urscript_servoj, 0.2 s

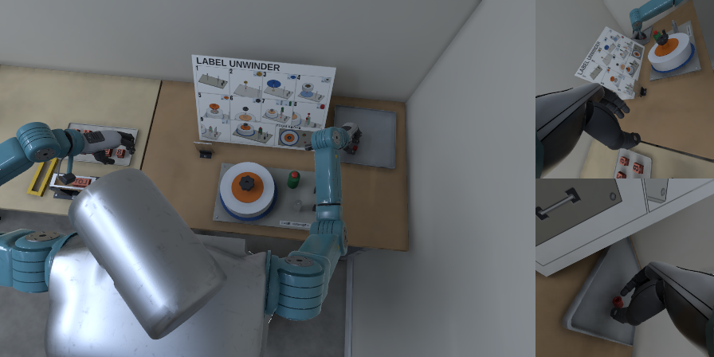R joints 28 20 -11 80 -20 -76 16, 536 -441 21, -17 -53 -83, 95 -32 0, 16, tips 15 25 124, 15 69 126, 7 44 74. L joints 33 83 -30 136 82 -56 2, 356 257 203, 0 0 -100, -67 75 0, 43, tips 15 -18 124, 21 -76 126, 4 -75 126. Torso joints 372. Base. Camera 34 -185 1077, 32 3 -95, 10 -100 0
servoj([0.4876, 0.3511, -0.1945, 1.3884, -0.3415, -1.3248, 0.2711]) # right
rq_move(212) # right
set_thumb([0.015, 0.025, 0.124]) # right
set_index([0.015, 0.069, 0.126]) # right
set_middle([0.007, 0.044, 0.074]) # right
servoj([0.5675, 1.4425, -0.5316, 2.3797, 1.4366, -0.9796, 0.0326]) # left
rq_move(141) # left
set_thumb([0.015, -0.018, 0.124]) # left
set_index([0.021, -0.076, 0.126]) # left
set_middle([0.004, -0.075, 0.126]) # left
set_torso([0.372])
set_base([0.000, 0.000, 0.0000])

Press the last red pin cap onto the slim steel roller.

servoj([0.4578, 0.3725, -0.0984, 1.4457, -0.1827, -1.2956, 0.2411]) # right
rq_move(213) # right
set_index([0.014, 0.069, 0.126]) # right
set_middle([0.007, 0.043, 0.074]) # right
rq_move(143) # left
set_index([0.021, -0.075, 0.126]) # left
set_middle([0.004, -0.076, 0.126]) # left
set_base([0.000, 0.000, -0.0002])
